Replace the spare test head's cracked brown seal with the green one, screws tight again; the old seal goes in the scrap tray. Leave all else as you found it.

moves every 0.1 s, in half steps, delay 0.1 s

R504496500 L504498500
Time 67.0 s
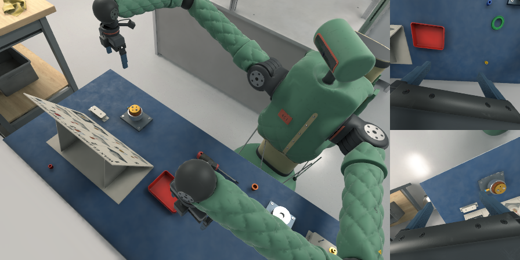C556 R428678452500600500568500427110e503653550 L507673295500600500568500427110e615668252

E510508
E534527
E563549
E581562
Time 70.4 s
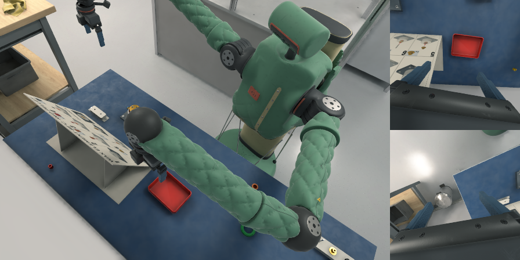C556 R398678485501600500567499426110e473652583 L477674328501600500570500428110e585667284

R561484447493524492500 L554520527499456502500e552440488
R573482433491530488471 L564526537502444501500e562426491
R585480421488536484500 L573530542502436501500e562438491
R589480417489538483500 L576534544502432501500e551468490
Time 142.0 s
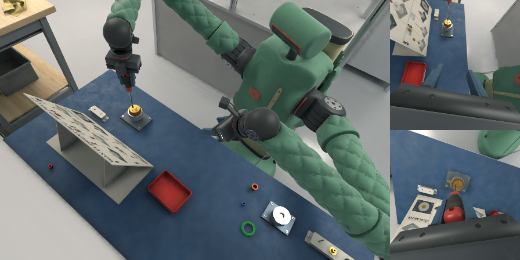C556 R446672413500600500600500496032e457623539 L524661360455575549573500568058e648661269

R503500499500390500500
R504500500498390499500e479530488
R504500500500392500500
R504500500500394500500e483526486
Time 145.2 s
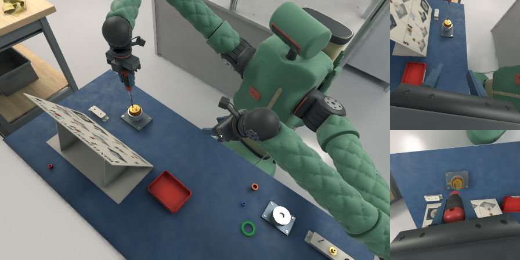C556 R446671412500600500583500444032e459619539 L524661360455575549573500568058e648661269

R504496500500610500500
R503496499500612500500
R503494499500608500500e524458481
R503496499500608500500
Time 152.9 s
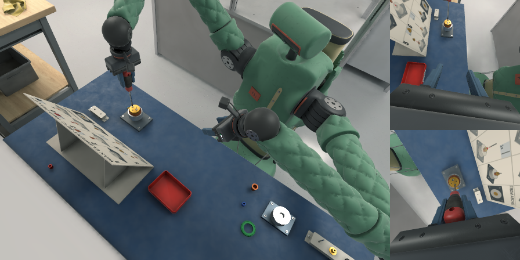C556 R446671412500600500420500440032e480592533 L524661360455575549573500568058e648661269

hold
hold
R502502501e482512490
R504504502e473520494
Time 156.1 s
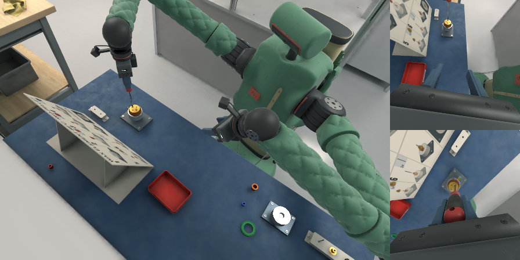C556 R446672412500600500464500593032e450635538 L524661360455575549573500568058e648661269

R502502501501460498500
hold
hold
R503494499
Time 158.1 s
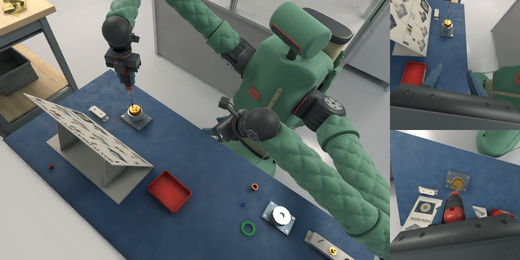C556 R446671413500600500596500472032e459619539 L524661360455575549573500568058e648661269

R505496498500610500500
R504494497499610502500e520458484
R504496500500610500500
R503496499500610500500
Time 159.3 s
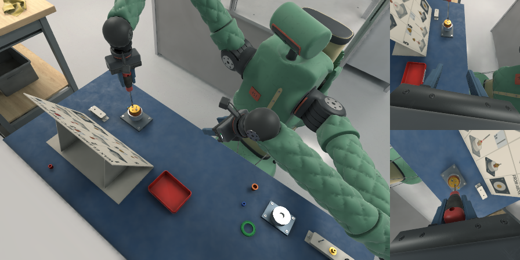C556 R447671412500600500414500449032e480591532 L524661360455575549573500568058e648661269

R501498503
hold
hold
R503498499e485508490
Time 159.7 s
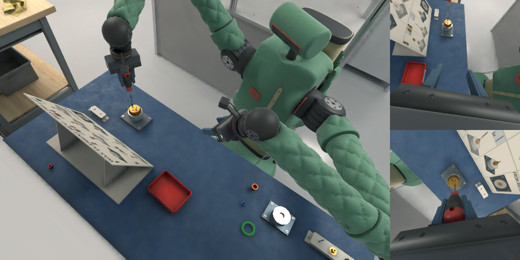C556 R446671412500600500413500451032e480591532 L524661360455575549573500568058e648661269

R503502499e477518492
R503506499e472524493
R502504501500494500500e471524495
R504502500498466499500e466532500
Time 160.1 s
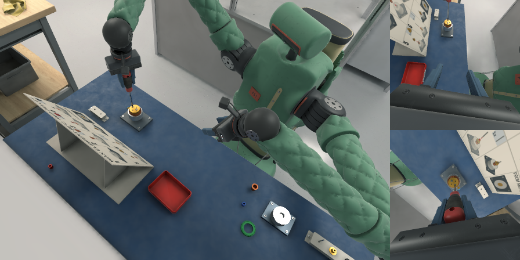C556 R447672412500600501413500450032e477594533 L524661360455575549573500568058e648661269

R504500502498436499500
R504500502500412500500
R504500502500398500500
R503500504500392500500e454554500
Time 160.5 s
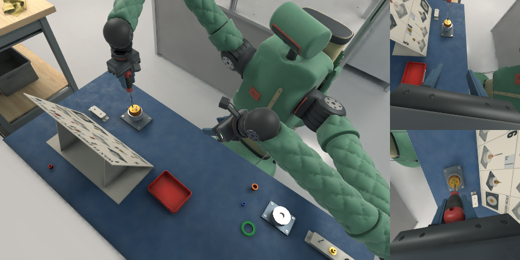C556 R447672412499600500448500415032e471601535 L524661360455575549573500568058e648661269

R501500503499390497500
R501500503499396497500
R502500501500398500500e476528494
R502500501500398500500
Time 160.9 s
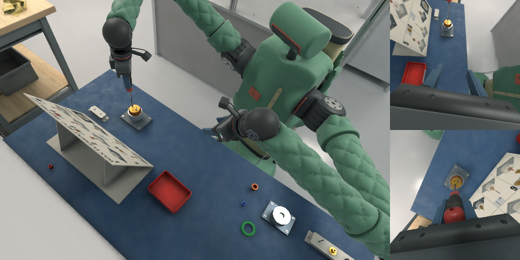C556 R447672412500600500524500403032e464611538 L524661360455575549573500568058e648661269

R502500501500396500500
R502500501500392500500
R502500501498392499500
R503500499498392499500e474536490
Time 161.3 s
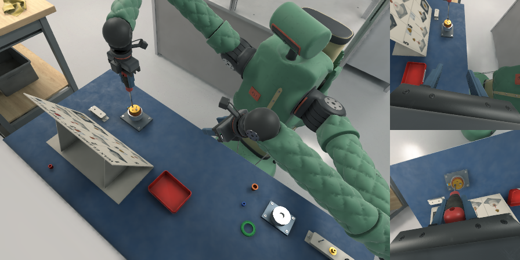C556 R446672412500600501586500448032e460617538 L524661360455575549573500568058e648661269

R503500499500392500500
R503500499498390499500
R503500499498392499500e476532489
R503500499498390499500
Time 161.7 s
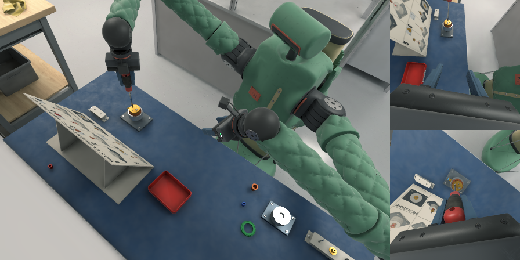C556 R446672412500600500597500525032e456624538 L524661360455575549573500568058e648661269

R503500499500390500500e479530488
R504500500500392500500
R504500500500390500500
R504500500500390500500e482526488
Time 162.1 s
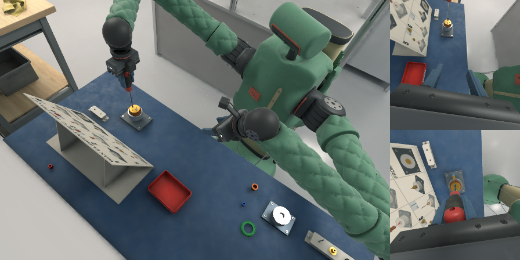C556 R446672412499600500549500587032e453630538 L524661360455575549573500568058e648661269

R504500500500392500500
R503500499501392498500
R503500499501392498500e484522487
R504500500501410498500
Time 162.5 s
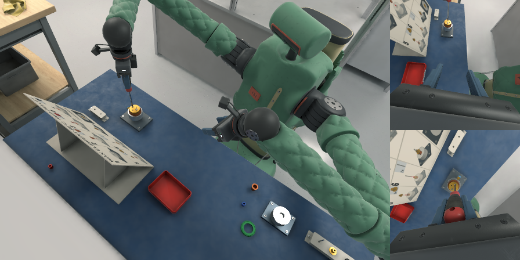C556 R446672412500600500473500596032e450634537 L524661360455575549573500568058e648661269

R504500500500430500500
R504500500500460500500
hold
hold
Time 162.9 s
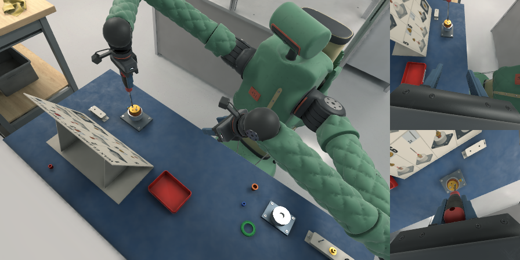C556 R446672412499600500435500576032e449637537 L524661361455575549573500568058e648661269

R503494499
R501488498501506498500
R501488498500544500500e498492487
R502492501500586500500e502486492
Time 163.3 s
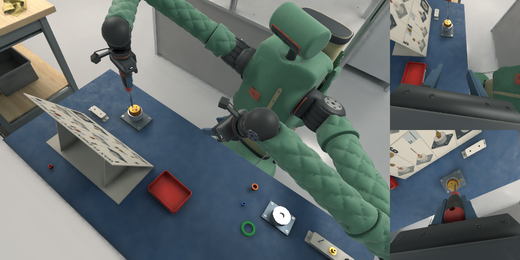C556 R446671412500600500439500579032e449636537 L523661360455575549573500568058e648661269

R504496502500608500500e506482494
R504496502500610500500
R504496502500608500500
R504494502500608500500e508478493
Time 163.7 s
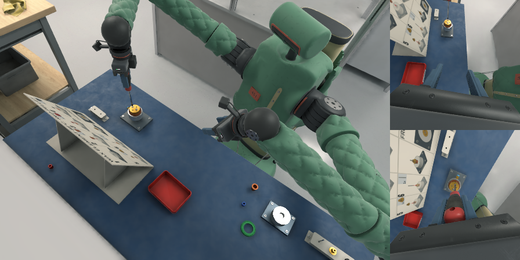C556 R446671412500600500512500599032e451633538 L524661360455575549573500568058e648661269

R504496502500610500500
R504496502502610501500e508476490
R504496502502608501500
R504496500500610500500
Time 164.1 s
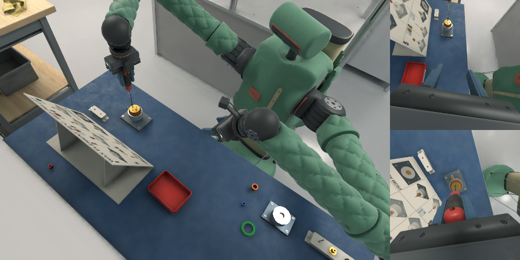C556 R446670413500600500580500559032e454628538 L524661360455575549573500568058e648661269

R506494501500612500500e512472491
R506496501500610500500
R505498498500610500500
R505496498500608500500e514468487
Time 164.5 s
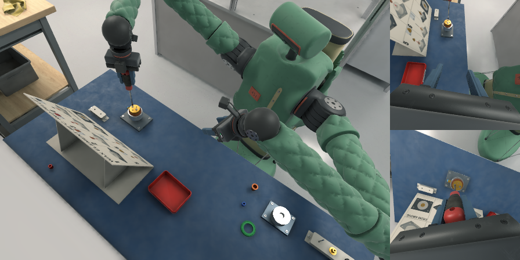C556 R446671413500600500598500481032e457622539 L524661360455575549573500568058e648661269

R505494498499610502500
R504496500500610500500
R503496499500608500500e520462484
R503496499500610500500
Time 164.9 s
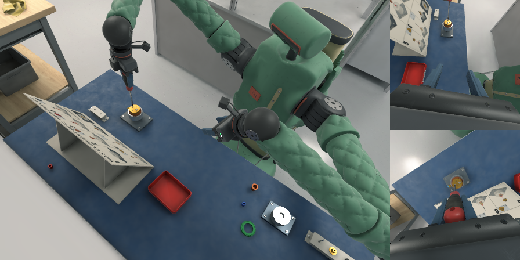C556 R447670413500600500554500416032e462614539 L524661360455575549573500568058e648661269

R504496497500610500500
R503494499500610500500e526454478
R503494499499610502500
R503496499499610502500
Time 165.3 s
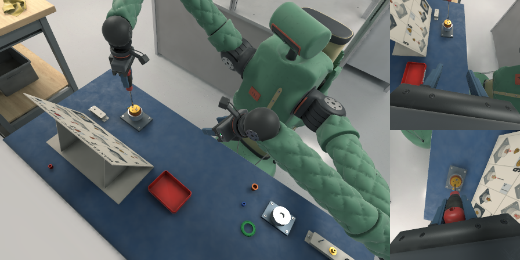C556 R447670412500600500475500403032e469605537 L524661360455575549573500568058e648661269

R503496499500612500500
R503496499500604500500e535448465
R503496499500564500500
R502496501500522500500
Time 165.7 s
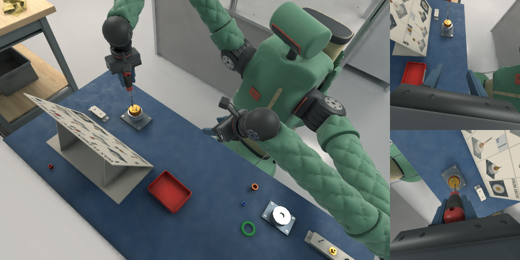C556 R447670412500600500415500447032e478594534 L524661360455575549573500568058e648661269

hold
hold
R502500501e483512489
R502504501e475520491
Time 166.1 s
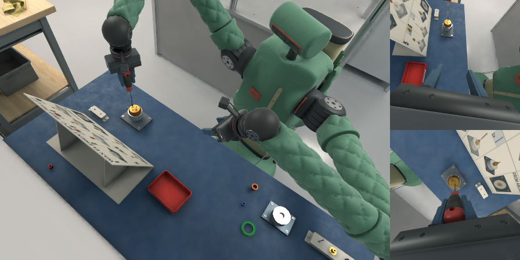C556 R447670412500600500413500451032e479592533 L524661360455575549573500568058e648661269

R502506501e473524492
R502504501500496500500e472524493
R504502502500468500500e468532496
R504502502500434500500
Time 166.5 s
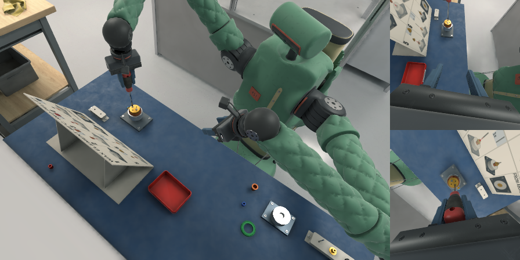C556 R446672412500600500415500447032e475597534 L524661360455575549573500568058e648661269

R504502502500410500500
R504502502501398498500
R503502504501392498500e457552499
R501502503499392497500
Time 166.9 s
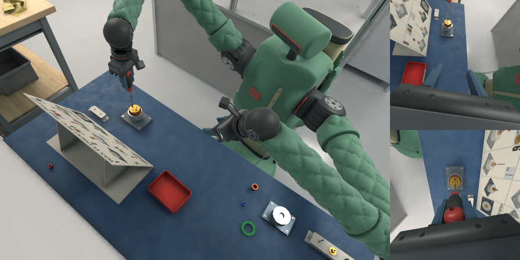C556 R447672412499600501466500406032e469605536 L524661360455575549573500568058e648661269

R501502503499394497500
R502502501500398500500e477526492
R504502502500396500500
R502502501500392500500
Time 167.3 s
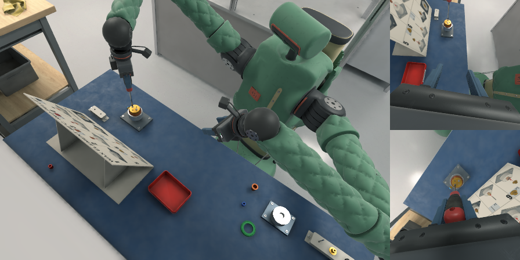C556 R446672412500600500540500408032e463614538 L524661360455575549573500568058e648661269

R502502501500390500500
R502502501500390500500e472536489
R503502499500390500500
R503502499500388500500
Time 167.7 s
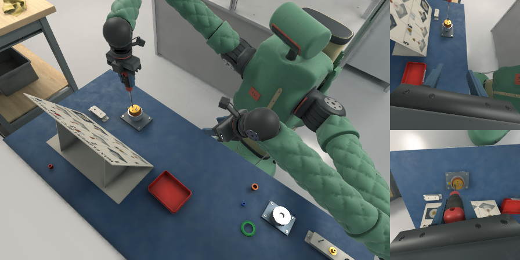C556 R446671412500600500594500465032e459620539 L524661360455575549573500568058e648661269

R503502499500390500500e475532486
R503502499500390500500
R502500501500390500500
R503500499500390500500e480528487
